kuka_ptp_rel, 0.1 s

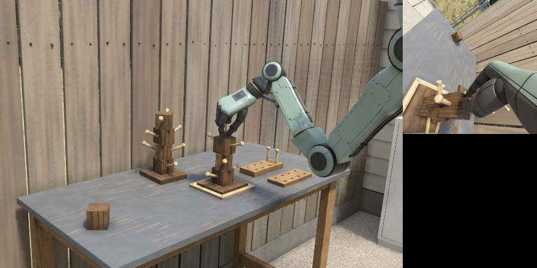R joints -2 28 112 34 -104 -67, 653 133 216, 41 -4 -91, 17 98 4, 0, tips 20 42 148, 22 70 151, 8 54 79, -13 50 70. Torso joints 673. Camera -493 1048 569, 79 -56 -24, -57 -82 4

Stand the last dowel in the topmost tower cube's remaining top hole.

GRIP(2.1)
SET_thumb({thumb_x 0.0, thumb_y -1.3, thumb_z -0.1})
SET_index({index_x -0.5, index_y 2.1, index_z 0.1})
